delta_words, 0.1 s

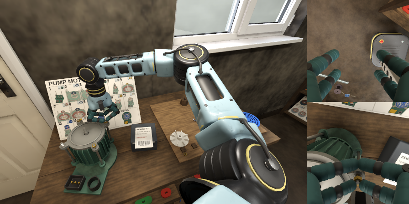R -201 400 399, -1 100 -1, 90 2 44, 0, tips 19 -6 109, 19 7 109, -19 9 109, -19 -10 110. L -450 332 -227, 0 100 0, 65 0 76, 56, tips 19 36 131, 19 -36 131, -19 -37 131, -19 36 131. Base. Head -49 37. Camera 573, 0 61 79, 100 0 0

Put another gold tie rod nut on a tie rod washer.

R right 2 away 1 cw 7t500501499i500499499m500496497r500504497 L right 0 close 1t500500500i500500500m500500500r500500500 B500500500 E501500
